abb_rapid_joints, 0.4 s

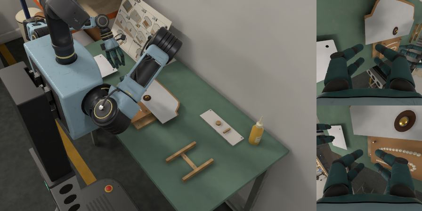R joints 118 -11 -140 107 -68 -1 3, 342 132 954, -1 57 -82, 0 -82 -57, 25, tips 19 -21 131, 19 20 131, -19 20 131, -19 -20 131. L joints -6 69 -6 105 100 -76 101, 391 305 954, 0 -56 -83, 1 -83 56, 25, tips 19 20 131, 19 -21 131, -19 -20 131, -19 20 131. Torso joints 790. Base. Camera -186 -847 2004, 40 56 -73, 81 -58 0
T_ROB_R: MoveAbsJ [118.2,-11.1,-140.0,106.5,-67.7,-1.0,3.4], vmax, fine, tool0;
T_ROB_R: g_MoveTo 24.8;
T_ROB_R: Set_thumb [18.9,-20.7,130.7];
T_ROB_R: Set_index [18.6,20.3,130.9];
T_ROB_R: Set_middle [-18.6,20.0,131.0];
T_ROB_R: Set_ring [-18.6,-20.5,131.3];
T_ROB_L: MoveAbsJ [-5.5,69.4,-5.8,105.2,100.5,-76.2,100.8], vmax, fine, tool0;
T_ROB_L: g_MoveTo 24.7;
T_ROB_L: Set_thumb [18.6,20.3,131.3];
T_ROB_L: Set_index [18.6,-20.6,130.9];
T_ROB_L: Set_middle [-18.6,-19.9,130.7];
T_ROB_L: Set_ring [-18.6,20.1,131.2];
Set_torso [789.6];
Set_base [0.0,0.0,0.0];

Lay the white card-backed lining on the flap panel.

T_ROB_R: MoveAbsJ [118.2,-11.1,-140.1,106.5,-67.7,-1.1,3.3], vmax, fine, tool0;
T_ROB_R: g_MoveTo 24.9;
T_ROB_R: Set_thumb [18.9,-20.9,130.8];
T_ROB_R: Set_index [18.6,20.6,131.0];
T_ROB_R: Set_middle [-18.6,20.3,131.1];
T_ROB_R: Set_ring [-18.6,-20.1,131.3];
T_ROB_L: MoveAbsJ [-5.3,69.3,-5.9,105.1,100.5,-76.3,100.8], vmax, fine, tool0;
T_ROB_L: g_MoveTo 24.9;
T_ROB_L: Set_thumb [18.6,20.1,130.8];
T_ROB_L: Set_index [18.6,-20.7,130.5];
T_ROB_L: Set_middle [-18.6,-20.3,130.8];
T_ROB_L: Set_ring [-18.6,20.6,130.7];
Set_base [-41.5,79.9,0.0];
